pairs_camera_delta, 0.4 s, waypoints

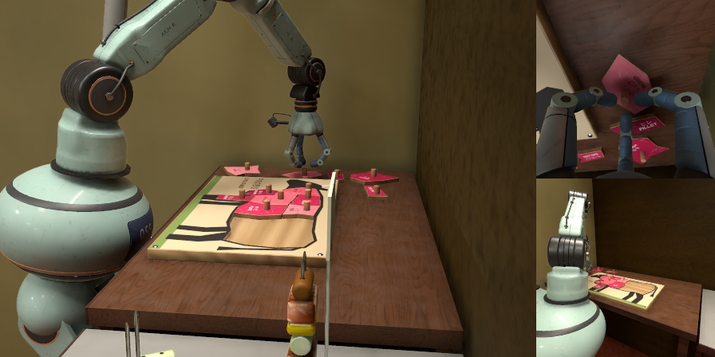R 97 -32 1750, 0 97 24, 73 -16 66, 27, tips 0 -21 132, 19 11 133, -19 11 132. Base. Camera 424, 0 -97 -24

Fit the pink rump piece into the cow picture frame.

position x=+1 y=+19 z=+5 grip=+1 thumb thumb_x=+0 thumb_y=-1 thumb_z=+0 index index_x=+0 index_y=+0 index_z=+0 middle middle_x=+0 middle_y=+0 middle_z=+0
